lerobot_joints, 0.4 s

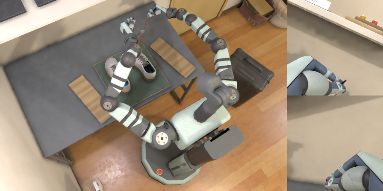R joints 95 34 82 50 12 -27 -26, 747 -150 1022, 16 87 -46, 98 -8 20, 0, tips 11 34 106, 14 41 105, 5 37 57, -9 35 50. L joints 107 30 122 90 65 31 15, 620 40 1244, 49 -83 -27, -86 -51 -1, 0, tips 11 -35 106, 14 -45 106, 5 -38 54, -8 -36 48. Torso joints 640. Base. Camera -35 455 2260, 26 -23 -94, -52 -85 6
{"right_j1.pos": 95.1, "right_j2.pos": 33.5, "right_j3.pos": 82.3, "right_j4.pos": 49.7, "right_j5.pos": 11.6, "right_j6.pos": -26.8, "right_j7.pos": -26.4, "right_grip.pos": 0, "right_thumb_x.pos": 10.7, "right_thumb_y.pos": 34.2, "right_thumb_z.pos": 105.8, "right_index_x.pos": 14.3, "right_index_y.pos": 40.6, "right_index_z.pos": 104.6, "right_middle_x.pos": 5.0, "right_middle_y.pos": 36.9, "right_middle_z.pos": 56.7, "right_ring_x.pos": -8.7, "right_ring_y.pos": 34.8, "right_ring_z.pos": 50.5, "left_j1.pos": 106.5, "left_j2.pos": 30.2, "left_j3.pos": 122.1, "left_j4.pos": 89.9, "left_j5.pos": 64.6, "left_j6.pos": 31.5, "left_j7.pos": 14.8, "left_grip.pos": 0, "left_thumb_x.pos": 11.3, "left_thumb_y.pos": -35.1, "left_thumb_z.pos": 105.6, "left_index_x.pos": 13.8, "left_index_y.pos": -44.8, "left_index_z.pos": 105.9, "left_middle_x.pos": 5.0, "left_middle_y.pos": -37.9, "left_middle_z.pos": 54.1, "left_ring_x.pos": -8.3, "left_ring_y.pos": -35.6, "left_ring_z.pos": 48.0, "t1.pos": 639.9, "forward.pos": 0.0, "left.pos": 0.0, "turn_left.pos": 0.0}

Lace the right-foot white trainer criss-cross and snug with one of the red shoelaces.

{"right_j1.pos": 93.4, "right_j2.pos": 34.6, "right_j3.pos": 72.7, "right_j4.pos": 40.6, "right_j5.pos": 5.9, "right_j6.pos": -43.7, "right_j7.pos": -40.0, "right_grip.pos": 0, "right_thumb_x.pos": 13.5, "right_thumb_y.pos": 45.8, "right_thumb_z.pos": 102.6, "right_index_x.pos": 15.2, "right_index_y.pos": 34.1, "right_index_z.pos": 101.9, "right_middle_x.pos": 5.0, "right_middle_y.pos": 36.6, "right_middle_z.pos": 56.3, "right_ring_x.pos": -8.7, "right_ring_y.pos": 34.6, "right_ring_z.pos": 49.9, "left_j1.pos": 106.5, "left_j2.pos": 30.2, "left_j3.pos": 122.1, "left_j4.pos": 89.9, "left_j5.pos": 64.6, "left_j6.pos": 31.5, "left_j7.pos": 14.8, "left_grip.pos": 0, "left_thumb_x.pos": 13.3, "left_thumb_y.pos": -47.1, "left_thumb_z.pos": 101.9, "left_index_x.pos": 15.4, "left_index_y.pos": -34.4, "left_index_z.pos": 102.7, "left_middle_x.pos": 5.0, "left_middle_y.pos": -37.9, "left_middle_z.pos": 54.0, "left_ring_x.pos": -8.3, "left_ring_y.pos": -35.6, "left_ring_z.pos": 47.9, "t1.pos": 639.9, "forward.pos": -0.1, "left.pos": 0.0, "turn_left.pos": 0.0}
